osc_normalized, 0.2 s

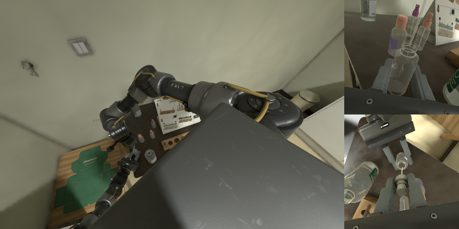R 464 -46 166, 0 1 -100, 94 34 0, 21. L 467 -50 39, 46 -86 -22, -88 -47 0, 32. Base. Head -44 54. Camera 102 -51 863, 42 -41 -81, -70 -72 0

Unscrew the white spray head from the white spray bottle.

[0.057, -0.038, 0.193, 0.002, 0.000, -0.155, 0.77, 0.003, 0.000, -0.001, 0.006, 0.007, 0.001, 0.08, 0.000, 0.000, 0.000, 0.000, 0.000]
